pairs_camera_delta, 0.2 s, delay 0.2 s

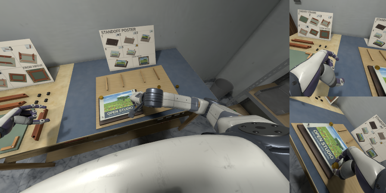R -45 60 581, 1 56 83, -68 -61 41, 11, tips 12 28 125, 17 63 126, 7 45 69, -10 42 62, -21 41 56. L -485 85 467, 48 8 87, 66 63 -42, 38, tips 11 -9 124, 21 -88 125, 5 -36 72, -9 -34 63, -20 -35 59. Base. Head -15 56. Camera 584, 0 -56 -83

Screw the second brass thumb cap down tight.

R: position x=+0 y=+0 z=-1 grip=+7 thumb thumb_x=+2 thumb_y=-5 thumb_z=+0 index index_x=-2 index_y=+4 index_z=+0 middle middle_x=+0 middle_y=+0 middle_z=+0 ring ring_x=+0 ring_y=+0 ring_z=+0 little little_x=+0 little_y=+0 little_z=+0 | L: position x=+0 y=+0 z=+0 grip=-1 thumb thumb_x=+0 thumb_y=+0 thumb_z=+0 index index_x=+0 index_y=+1 index_z=+0 middle middle_x=+0 middle_y=+0 middle_z=+0 ring ring_x=+0 ring_y=+1 ring_z=+1 little little_x=+1 little_y=+0 little_z=+0 | base forward=+0 left=+0 turn_left=+0.0
